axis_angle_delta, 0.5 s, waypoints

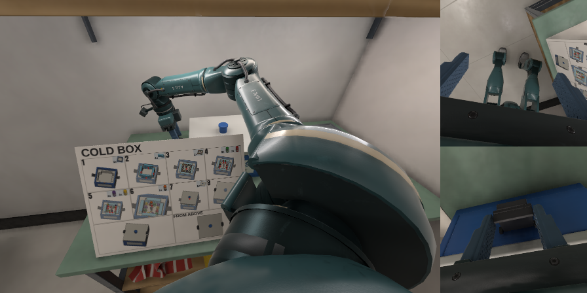R 505 -457 929, -16 -14 -98, 63 -78 1, 50. L 470 103 1190, 0 0 -100, 0 -100 0, 110. Base. Head -59 38. Camera 74 -74 1309, 41 -68 -61, -86 -51 0

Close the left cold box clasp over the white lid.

right position: -3.1 -2.6 2.9; rotation: -0.63 -0.04 0.77 0.3; gripper: 4.6
left position: -0.1 0.0 0.0
base: 0.0 0.0 0.0
